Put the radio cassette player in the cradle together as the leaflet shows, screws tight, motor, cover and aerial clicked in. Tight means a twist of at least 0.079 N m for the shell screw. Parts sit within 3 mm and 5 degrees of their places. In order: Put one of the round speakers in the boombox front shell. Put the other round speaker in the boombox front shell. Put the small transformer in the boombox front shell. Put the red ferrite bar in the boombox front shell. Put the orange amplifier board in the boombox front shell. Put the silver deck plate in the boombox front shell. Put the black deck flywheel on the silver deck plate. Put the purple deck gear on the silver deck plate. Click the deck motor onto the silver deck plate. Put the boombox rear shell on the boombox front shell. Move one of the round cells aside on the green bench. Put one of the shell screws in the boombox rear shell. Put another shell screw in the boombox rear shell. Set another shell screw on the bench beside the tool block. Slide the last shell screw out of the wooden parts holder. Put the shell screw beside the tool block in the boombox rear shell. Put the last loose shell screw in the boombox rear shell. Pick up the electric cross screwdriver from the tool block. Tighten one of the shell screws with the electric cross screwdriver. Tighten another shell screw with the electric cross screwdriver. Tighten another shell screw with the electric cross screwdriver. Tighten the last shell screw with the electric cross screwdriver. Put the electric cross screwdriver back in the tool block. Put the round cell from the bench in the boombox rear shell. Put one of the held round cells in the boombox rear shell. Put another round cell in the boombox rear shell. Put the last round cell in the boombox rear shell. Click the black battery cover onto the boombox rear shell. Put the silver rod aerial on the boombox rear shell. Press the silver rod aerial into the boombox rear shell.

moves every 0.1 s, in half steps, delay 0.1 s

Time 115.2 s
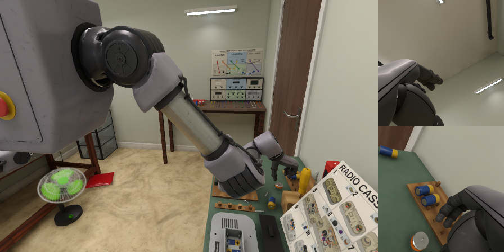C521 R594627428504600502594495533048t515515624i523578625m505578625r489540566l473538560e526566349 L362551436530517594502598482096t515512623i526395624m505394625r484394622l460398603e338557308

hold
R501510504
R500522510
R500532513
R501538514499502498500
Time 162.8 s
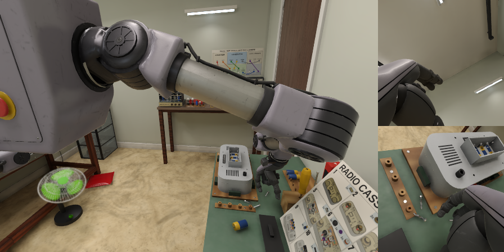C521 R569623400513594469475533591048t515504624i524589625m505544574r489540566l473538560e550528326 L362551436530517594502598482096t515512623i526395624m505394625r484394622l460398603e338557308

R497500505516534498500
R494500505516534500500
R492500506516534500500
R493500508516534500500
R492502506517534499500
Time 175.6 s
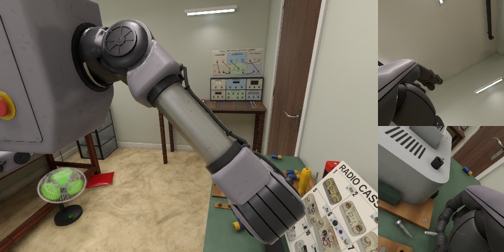C521 R564633408518598499539494592000t516539608i521550610m505545564r488542557l472539552e526556313 L362551436530517594502598482096t515512623i526395624m505394625r484394622l460398603e338557308

R472434532499496463500
R469442535497496461500
R462452543497496461500
R459464548499496463500
R455476556500496462500
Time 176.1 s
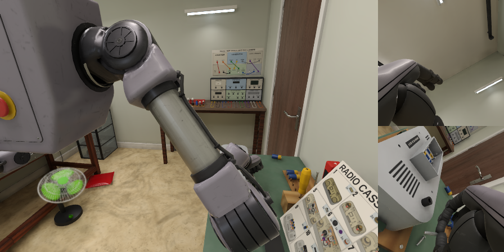C521 R557617417550587498531484594000t516539608i521550610m505545564r488542557l472539552e511569317 L362551436530517594502598482096t515512623i526395624m505394625r484394622l460398603e338557308

R453486560499496460500
R450492563497496461500
R453492563497496461500
R453490560499496463500
R456488558499496463500
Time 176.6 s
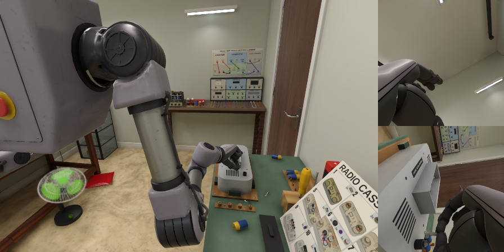C521 R546613434577563498521476595000t516539608i521550610m505545564r488542557l472539552e485583334 L362550436529516594502598482096t515512623i526395624m505394625r484394622l460398603e338557308

R455478559499494463500
R456468558497494464500
R465472546499496470500
R476482531500496477500
R490498516500498487500
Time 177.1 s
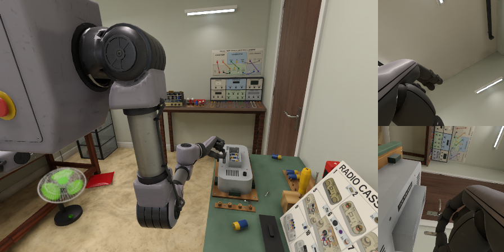C521 R536606447592539500511474596000t516539608i521550610m505545564r488542557l472539552e476585345 L362550436530516594502598482096t515512623i526395624m505394625r484394622l460398603e338557308

R497510505
R498510501
hold
hold
hold
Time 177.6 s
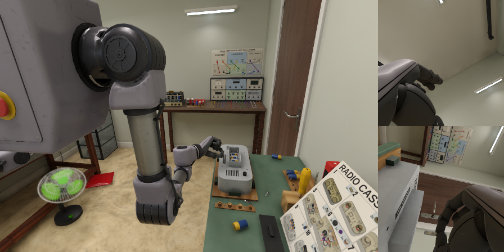C521 R534607449594534501509473596000t516539608i521550610m505545564r488542557l472539552e476585347 L362551436530517594502598482096t515512623i526395624m505394625r484394622l460398603e338557308

R500510500497498500500
R501522502496498498500
R501534502494498499500
R501542502493498501500
R500540500493498501500
R500534500494498499500
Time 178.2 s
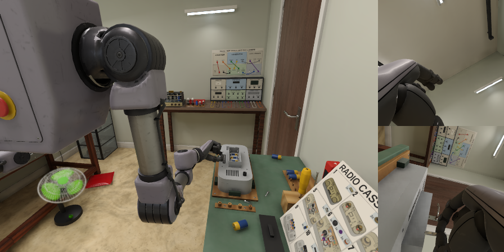C521 R535614450594533501507478597000t516539608i521550610m505545564r488542557l472539552e477585348 L362551436530517594502598482096t515512623i526395624m505394625r484394622l460398603e338557308

R500524500
R500516500
R500510500
hold
R503502500
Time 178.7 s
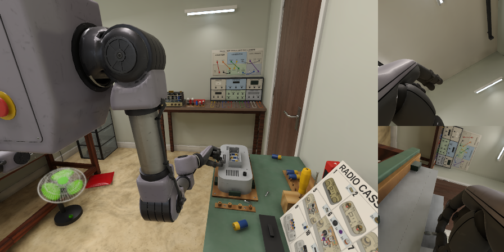C521 R535619450594533501506479598000t516539608i521550610m505545564r488542557l472539552e477585349 L362551436530517594502598482096t515512623i526395624m505394625r484394622l460398603e338557308

hold
R503502500
R503500500
R504500502
hold
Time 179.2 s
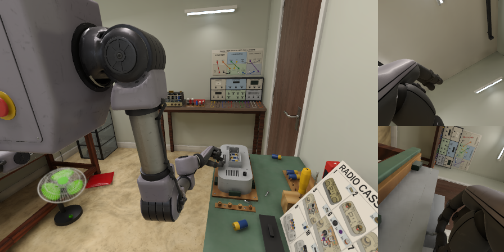C521 R535619450594533501506479598000t516539608i521550610m505545564r488542557l472539552e478585349 L362551436530517594502598482096t515512623i526395624m505394625r484394622l460398603e338557308

R501502502
R497502500
R496504498
R495504497
hold
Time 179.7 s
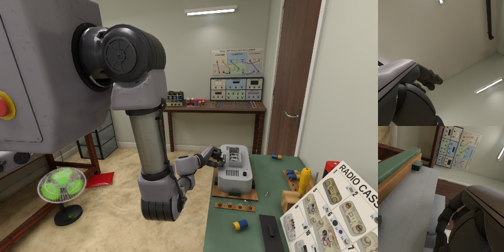C521 R535620450594533501506479598000t516539608i521550610m505545564r488542557l472539552e478585349 L362551436530517594502598482096t515512623i526395624m505394625r484394622l460398603e338557308

hold
hold
R499502498
R498502497
R496504495
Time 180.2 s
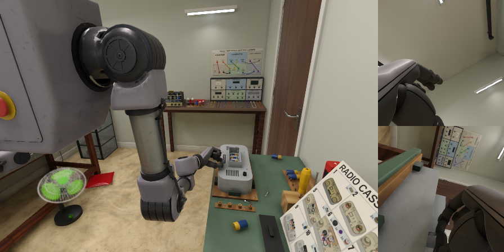C521 R535621449594533501506479598000t516539608i521550610m505545564r488542557l472539552e478585349 L362551436530517594502598482096t515512623i526395624m505394625r484394622l460398603e338557308

R495504497
R498506497
R499508498
hold
hold
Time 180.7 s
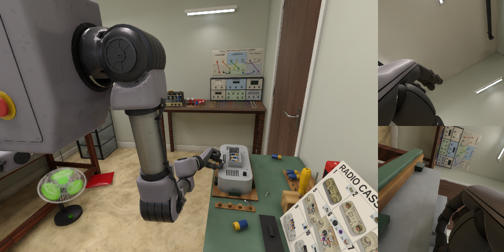C521 R534622449594533501506479598000t516538608i521551610m505545564r488542557l472539552e477585348 L362551436530517594502598482096t515512623i526395624m505394625r484394622l460398603e338557308

Rt500503499r500500501l500500501
Rm500500501
Rt500502499i500497498
Rt500501499i500499499
Rt500499500i500501500m500500499r500500499l500500499
